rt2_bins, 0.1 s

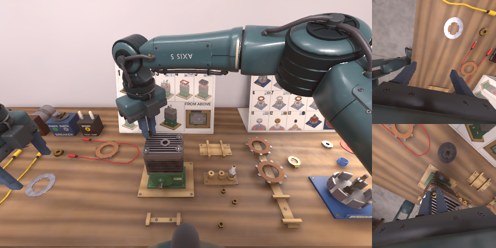R 452 102 196, 0 0 -100, 72 -70 0, 12. L 345 361 186, 0 0 -100, 100 -1 0, 84. Base. Head 0 40. Camera 114 -1 506, 77 0 -64, 0 -100 0

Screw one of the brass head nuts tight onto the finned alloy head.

0 128 127 128 128 129 81 238 128 128 128 128 128 128 61 128 128 128 128 128
